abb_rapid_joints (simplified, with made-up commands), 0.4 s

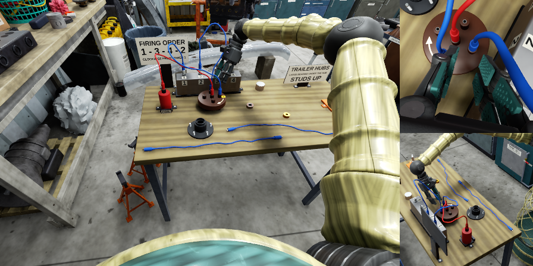R joints 110 38 48 57 -31 -81 -88, 914 -374 140, -14 46 -88, 99 5 -13, 33. Torso joints 570. Base. Camera 127 -24 619, 66 -20 -72, -29 -96 0
MoveAbsJ [110.4,38.4,48.0,57.1,-31.3,-81.3,-88.0], v10, fine, tool0;
g_MoveTo 33.2;
Set_torso [569.7];
Set_base [0.0,0.0,0.0];

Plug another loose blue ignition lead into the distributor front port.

MoveAbsJ [114.7,38.5,42.5,59.9,-32.3,-82.1,-70.6], v80, fine, tool0;
g_MoveTo 37.2;
